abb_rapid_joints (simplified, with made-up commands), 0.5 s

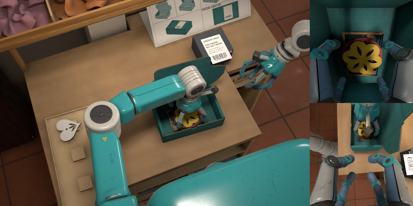R joints 66 82 -59 120 118 -61 95, 389 -218 193, 1 57 -82, 67 -62 -42, 40, tips 0 -27 124, 26 0 123, 0 27 123, -26 0 123. L joints 82 15 -79 83 -98 83 -54, 417 -27 45, 1 0 -100, -73 -68 -1, 104, tips 0 58 123, 59 0 123, 0 -59 123, -59 0 123. Torso joints 467. Base. Camera -56 225 1168, 43 -13 -89, -33 -94 -2
T_ROB_R: MoveAbsJ [65.7,82.0,-59.0,120.4,117.5,-60.6,95.4], v10, fine, tool0;
T_ROB_R: g_MoveTo 40.3;
T_ROB_R: Set_thumb [0.0,-27.0,123.5];
T_ROB_R: Set_index [26.5,0.0,123.2];
T_ROB_R: Set_middle [0.0,26.7,123.3];
T_ROB_R: Set_ring [-26.4,0.0,123.1];
T_ROB_L: MoveAbsJ [82.4,15.4,-79.2,82.6,-98.4,82.9,-54.0], v10, fine, tool0;
T_ROB_L: g_MoveTo 103.9;
T_ROB_L: Set_thumb [0.0,58.4,123.1];
T_ROB_L: Set_index [59.4,0.0,122.7];
T_ROB_L: Set_middle [0.0,-58.9,122.9];
T_ROB_L: Set_ring [-58.9,0.0,123.1];
Set_torso [466.6];
Set_base [0.0,0.0,0.0];

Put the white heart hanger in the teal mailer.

T_ROB_R: g_MoveTo 40.7;
T_ROB_R: Set_thumb [0.0,-27.2,123.6];
T_ROB_R: Set_index [27.0,0.0,123.3];
T_ROB_R: Set_middle [0.0,26.9,123.4];
T_ROB_R: Set_ring [-26.4,0.0,123.3];
T_ROB_L: MoveAbsJ [85.7,17.1,-76.6,85.3,-95.3,86.1,-52.8], v80, fine, tool0;
T_ROB_L: g_MoveTo 103.6;
T_ROB_L: Set_thumb [0.0,58.9,123.1];
T_ROB_L: Set_index [59.7,0.0,122.5];
T_ROB_L: Set_middle [0.0,-58.7,123.0];
T_ROB_L: Set_ring [-59.1,0.0,123.3];
